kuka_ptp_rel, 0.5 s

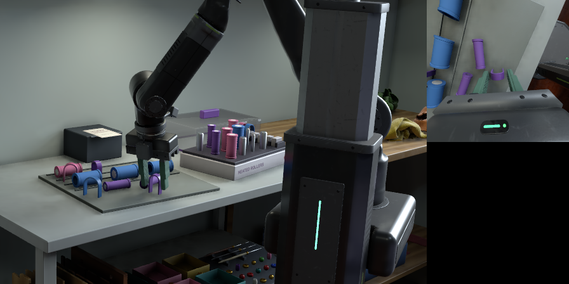R joints -113 46 101 -17 40 128, -11 437 37, 21 0 -98, -3 -100 0, 41. Torso joints 417. Base. Camera -1404 -274 514, 90 37 -23, 39 -92 6

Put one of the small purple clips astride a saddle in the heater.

PTP_REL {A1 0.91, A2 -2.83, A3 0.56, A4 0.35, A5 1.88, A6 -2.81}
GRIP(0.5)
